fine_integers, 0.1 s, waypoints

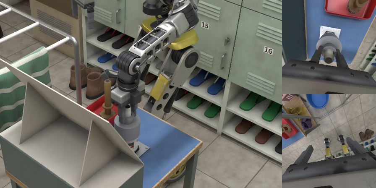R 402 24 247, 0 0 -100, 0 -100 0, 110. L 521 514 151, 0 1 -100, -98 -21 0, 42. Camera 1201 1475 1147, -48 -63 -61, -81 58 4
40192,2443,24703,-31414,1,-14,11000,52063,51356,15082,-24364,19785,92,4197

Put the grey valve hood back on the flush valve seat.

40268,2461,24651,-31418,3,4,11000,52229,51114,14747,-21381,22966,78,3239
